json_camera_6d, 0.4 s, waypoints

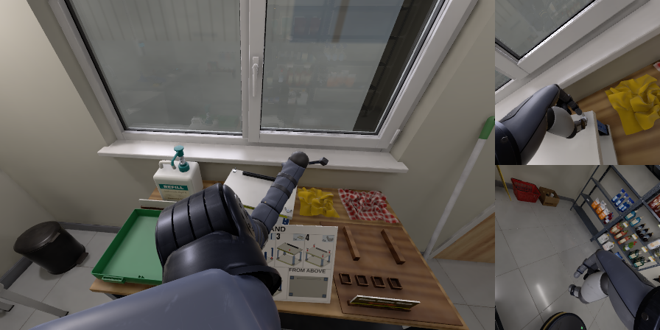R 544 393 293, 0 78 62, 43 56 -71, 7, tips 15 31 125, 16 62 125, 6 44 75, -9 41 66, -21 39 59. L 219 66 881, 9 76 64, 0 64 -77, 3, tips 17 -32 124, 16 -56 124, 6 -44 74, -10 -40 66, -22 -39 60. Base. Head 72 39. Camera 830, 0 -78 -63
{"right": {"position": [0.544, 0.393, 0.293], "rotation": [0.903, -0.266, 0.337, 0.429, 0.561, -0.708], "gripper": 0.007, "thumb": [0.015, 0.031, 0.125], "index": [0.016, 0.062, 0.125], "middle": [0.006, 0.044, 0.075], "ring": [-0.009, 0.041, 0.066], "little": [-0.021, 0.039, 0.059]}, "left": {"position": [0.219, 0.066, 0.881], "rotation": [0.996, -0.074, -0.056, 0.005, 0.643, -0.766], "gripper": 0.003, "thumb": [0.017, -0.032, 0.124], "index": [0.016, -0.056, 0.124], "middle": [0.006, -0.044, 0.074], "ring": [-0.010, -0.040, 0.066], "little": [-0.022, -0.039, 0.060]}, "base": [0.000, 0.000, 0.000], "head": [1.257, 0.681]}

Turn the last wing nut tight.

{"right": {"position": [0.545, 0.392, 0.295], "rotation": [0.903, -0.264, 0.339, 0.429, 0.559, -0.709], "gripper": 0.007, "thumb": [0.015, 0.031, 0.124], "index": [0.016, 0.062, 0.125], "middle": [0.006, 0.044, 0.075], "ring": [-0.009, 0.041, 0.065], "little": [-0.021, 0.039, 0.059]}, "left": {"position": [0.219, 0.075, 0.890], "rotation": [0.793, 0.407, -0.453, -0.609, 0.501, -0.615], "gripper": 0.006, "thumb": [0.013, -0.034, 0.124], "index": [0.014, -0.068, 0.127], "middle": [0.006, -0.044, 0.075], "ring": [-0.010, -0.040, 0.067], "little": [-0.021, -0.039, 0.060]}, "base": [0.000, 0.000, 0.000], "head": [1.255, 0.681]}
